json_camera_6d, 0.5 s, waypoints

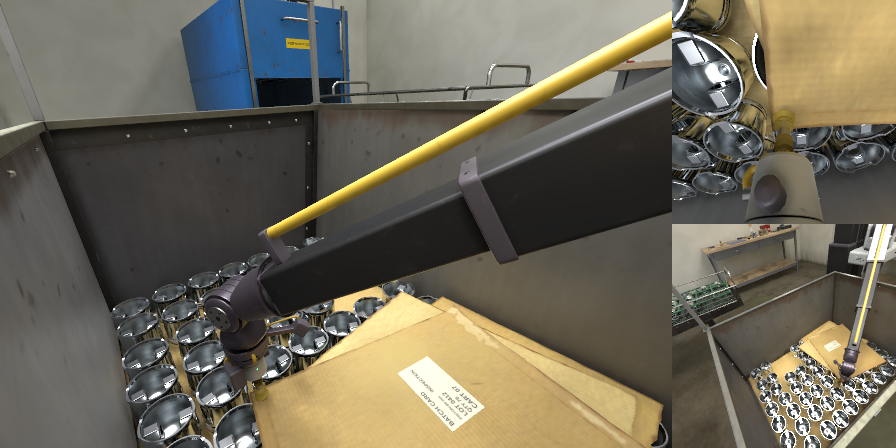R -129 298 534, 12 92 37, 62 22 -75, 0. Camera 783, -4 -92 -38
{"arm": {"position": [-0.129, 0.298, 0.534], "rotation": [0.772, -0.324, 0.548, 0.624, 0.218, -0.751], "gripper": 0.000}}

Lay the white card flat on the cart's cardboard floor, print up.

{"arm": {"position": [-0.152, 0.280, 0.526], "rotation": [0.694, -0.339, 0.635, 0.711, 0.187, -0.677], "gripper": 0.000}}
